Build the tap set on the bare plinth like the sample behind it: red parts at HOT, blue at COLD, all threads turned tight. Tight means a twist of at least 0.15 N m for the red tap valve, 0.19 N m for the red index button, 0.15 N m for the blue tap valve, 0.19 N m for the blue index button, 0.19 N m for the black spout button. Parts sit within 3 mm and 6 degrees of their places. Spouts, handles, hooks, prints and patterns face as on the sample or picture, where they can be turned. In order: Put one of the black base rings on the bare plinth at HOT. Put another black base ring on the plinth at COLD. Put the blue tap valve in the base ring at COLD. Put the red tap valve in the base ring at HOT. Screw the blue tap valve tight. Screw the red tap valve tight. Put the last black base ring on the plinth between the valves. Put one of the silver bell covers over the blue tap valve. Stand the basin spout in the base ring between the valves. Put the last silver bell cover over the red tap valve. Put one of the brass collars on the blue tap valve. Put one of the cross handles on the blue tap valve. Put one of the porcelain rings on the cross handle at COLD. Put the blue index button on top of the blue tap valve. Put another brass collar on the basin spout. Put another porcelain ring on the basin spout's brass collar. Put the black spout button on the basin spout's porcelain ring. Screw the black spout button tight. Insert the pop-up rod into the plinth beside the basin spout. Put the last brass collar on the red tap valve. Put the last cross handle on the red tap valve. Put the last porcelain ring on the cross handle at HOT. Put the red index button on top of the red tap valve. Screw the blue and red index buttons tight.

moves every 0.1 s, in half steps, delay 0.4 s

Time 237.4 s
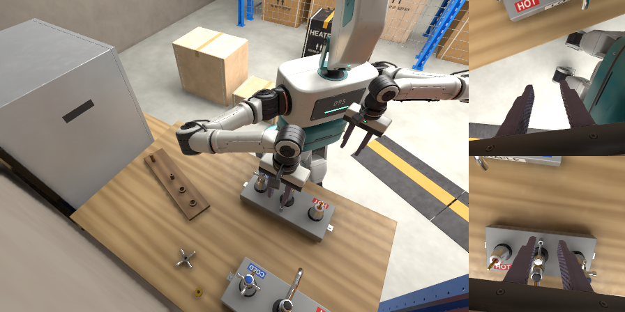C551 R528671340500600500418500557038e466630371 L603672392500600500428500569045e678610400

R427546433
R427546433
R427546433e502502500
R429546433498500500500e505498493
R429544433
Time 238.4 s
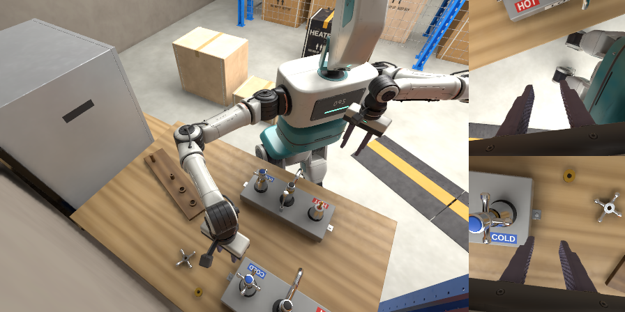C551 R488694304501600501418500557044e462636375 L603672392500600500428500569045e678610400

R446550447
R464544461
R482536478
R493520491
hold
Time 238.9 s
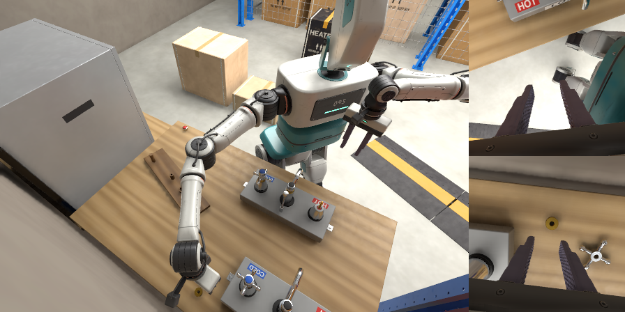C551 R468709287501600501418501557044e474640361 L603672392500600500428500569045e678610400

hold
R502500498
hold
R500504500
R498510500
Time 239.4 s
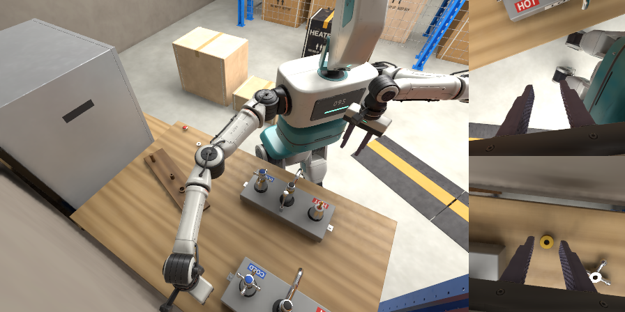C551 R465713284500600500418501557044e478642358 L603672392500600500428500569045e678610400

R500516500
R502518500
R500514500500500500472
hold
hold
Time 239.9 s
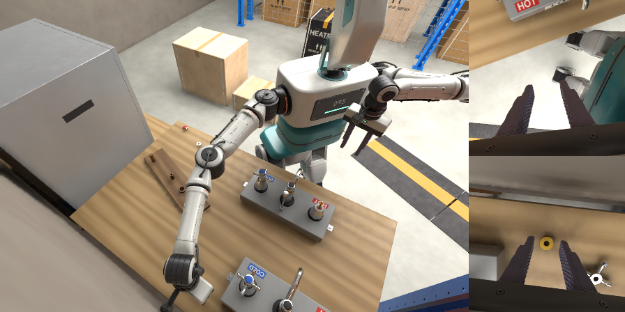C551 R465715284500600500418500557044e478642358 L603672392500600500428500569045e678610400

hold
hold
hold
hold
R502486502
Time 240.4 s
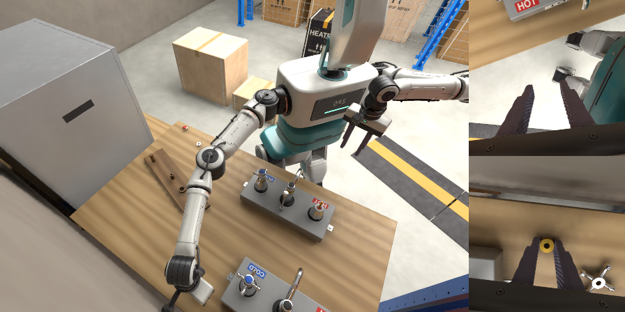C551 R465717284500600500418500557025e479643358 L603672392500600500428500569045e678610400

R506468503
R526450516
R549438529
R568436541
R579442546
R585448550
R588454551
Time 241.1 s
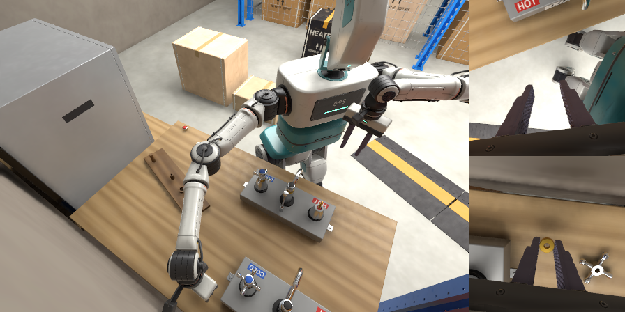C551 R471707287500600499418500557025e472639363 L603672392500600501428500569045e678610400

R590462553e491486511
R592468553
R594472555
R594476555
R594478555
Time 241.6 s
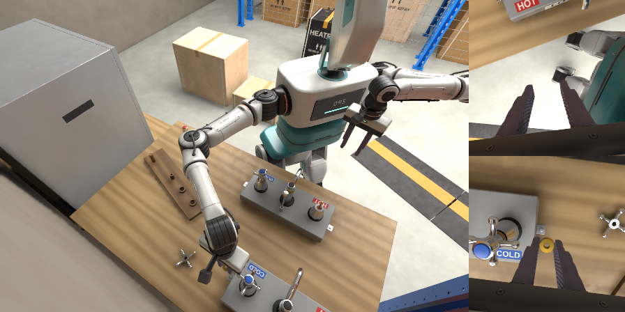C551 R491695299499600499418500557025e466637369 L603672392500600501428500569045e678610400

R596476555
R596476555
R594476553e531482471
R594476553e537476468
R594476555
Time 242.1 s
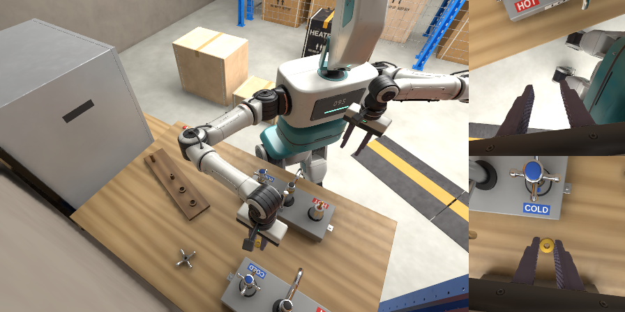C551 R519687315500600499418500557025e467634368 L603672392500600501428500569045e678610400

R592478555
R592478553
R594476553
R592480553502500500500
R583490550e563478470
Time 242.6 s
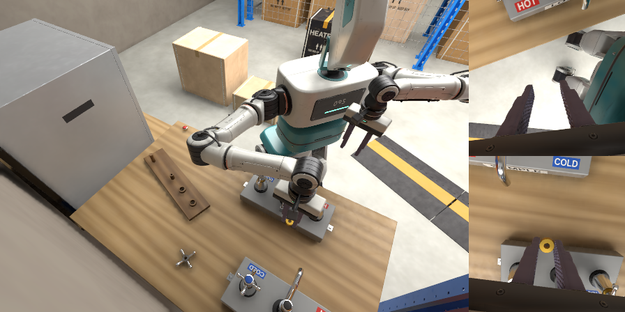C551 R544680330499600499418500557025e477629360 L603672392500600500428500569045e678610400

R570502541502500498500e552482479
R543516526
R517524510
R504518502
hold
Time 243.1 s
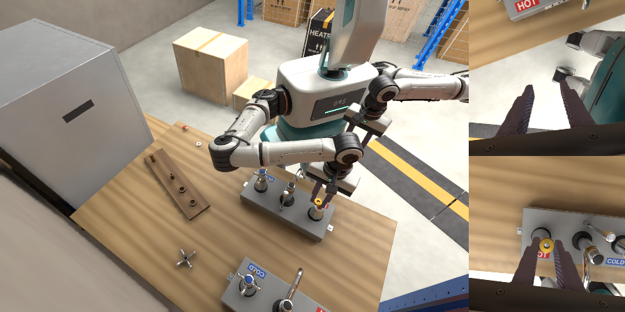C551 R566677342499600500418499557025e491624352 L603672392500600500428500569045e678610400

R500500500
hold
hold
R500502500
R500506500
R500508500
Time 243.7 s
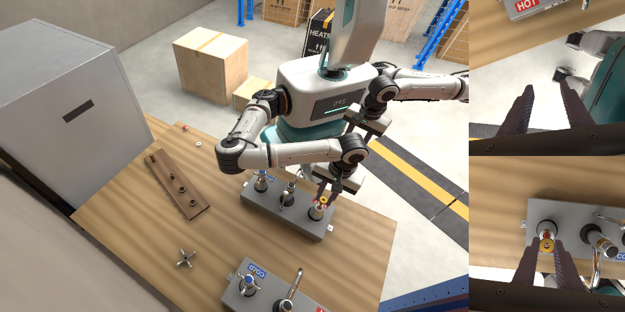C551 R570680345500600500418500557025e496624350 L603672392500600500428500569045e678610400

R500510500
R500510500
R500510500
R500510500
R500510500
R500512500
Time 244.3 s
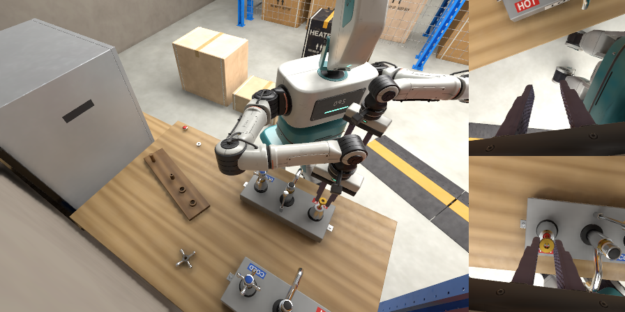C551 R570682345500600500418500557025e495625350 L603672392500600500428500569045e678610400

R500512500
R500510500
R500510500
R500510500
R500510500
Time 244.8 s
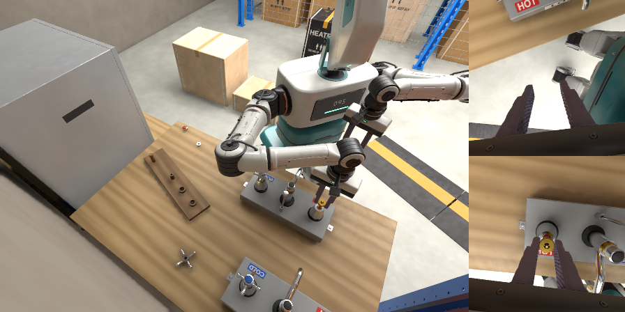C551 R570685345500600500418500557025e495627350 L603672392500600500428500569045e678610400

R500510500
R500510500
R500512500
R500512500
R500510500
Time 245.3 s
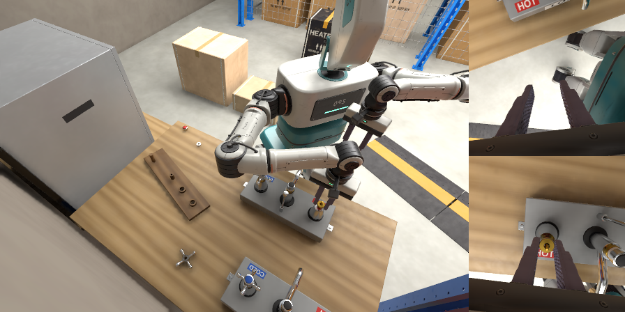C551 R570688345500600500418500557025e495628349 L603672392500600500428500569045e678610400

R500510500
R500510500
R500508500500498500519
R500506500
R500502500500500500500
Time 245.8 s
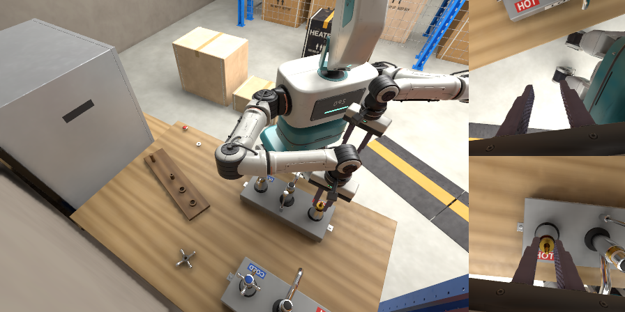C551 R570691345500600500418500557025e495629349 L603672392500600500428500569045e678610400

R500500500500502500500
hold
hold
hold
hold
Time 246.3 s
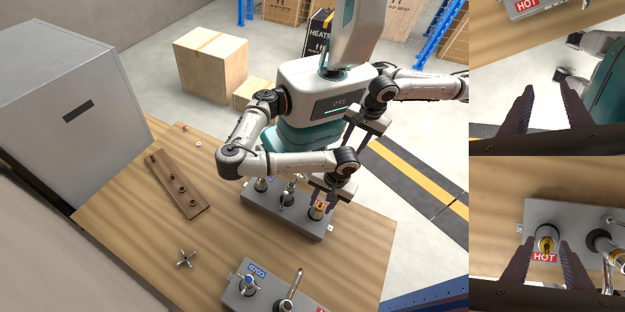C551 R570693345500600500418500557044e495630349 L603672392500600500428500569045e678610400

R500486500
R500468500
R500444500
R498426498500500500512
R481428494
R461442488500502500500
R433460477500508500500e448490527
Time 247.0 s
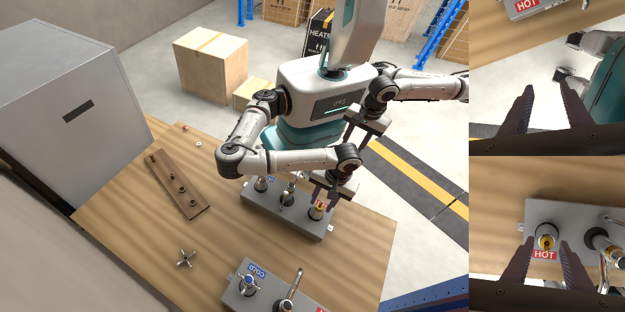C551 R570688345500600500418500557044e495629349 L603672392500600500428500569045e678610400

R412472469500514502500e433496537
R402484464500520502500
R402492464500526500500
R402502464500530500500
R402514466500532502500
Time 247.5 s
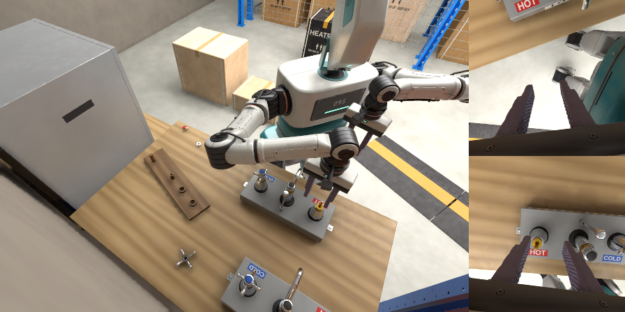C551 R559672341500600500420500561056e489623353 L603672392500600500428500569045e678610400

R404526465500532502500
R406534465500532502500
R406538465500532502500
R408540465498532502500
R408540465498532500500
